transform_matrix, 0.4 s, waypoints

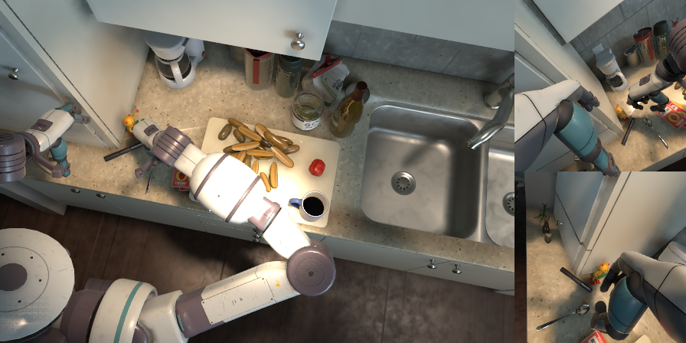R 592 -118 134, -6 7 -100, 69 72 1, 10, tips 24 37 133, 26 80 135, 8 54 93. L 509 17 331, 0 0 -100, -100 0 0, 119, tips 21 14 152, 30 -130 154, 6 -130 154. Camera 218 -489 1379, 28 4 -96, 19 -98 2
right matrix: -0.717 0.695 -0.061 0.592 0.691 0.719 0.071 -0.118 0.094 0.009 -0.996 0.134; gripper: 0.010; thumb: 0.024 0.037 0.133; index: 0.026 0.080 0.135; middle: 0.008 0.054 0.093
left matrix: 0.000 -1.000 -0.001 0.509 -1.000 0.000 0.000 0.017 0.000 0.001 -1.000 0.331; gripper: 0.119; thumb: 0.021 0.014 0.152; index: 0.030 -0.130 0.154; middle: 0.006 -0.130 0.154

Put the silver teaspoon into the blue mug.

right matrix: -0.954 0.299 -0.024 0.548 0.298 0.954 0.018 -0.091 0.029 0.010 -1.000 0.110; gripper: 0.009
left matrix: 0.000 -1.000 -0.001 0.508 -1.000 0.000 0.000 0.017 0.000 0.001 -1.000 0.331
